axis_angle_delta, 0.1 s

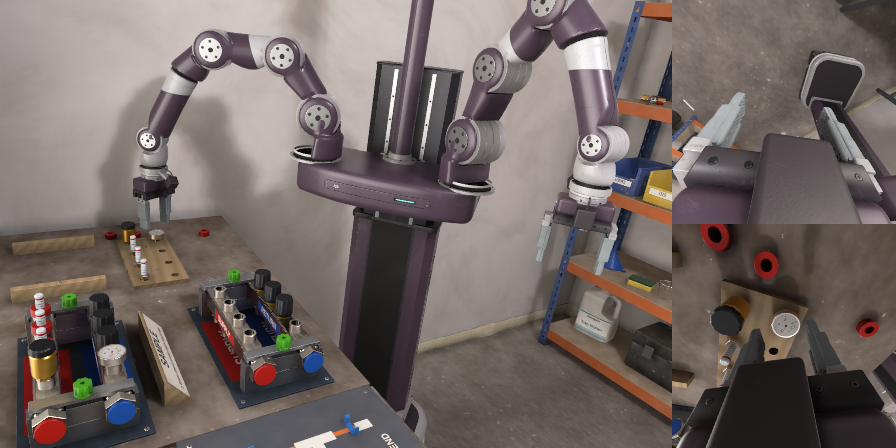R 201 -573 67, 0 0 -100, -98 20 0, 55. L 241 416 227, 0 0 -100, 0 -100 0, 94. Base. Camera 1235 276 600, -88 -30 -36, -35 93 10

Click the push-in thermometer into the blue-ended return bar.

right position: -0.1 0.1 -1.2
left position: 0.0 0.0 0.0; rotation: -0.93 0.36 0.03 0.1
base: 0.0 0.0 0.0
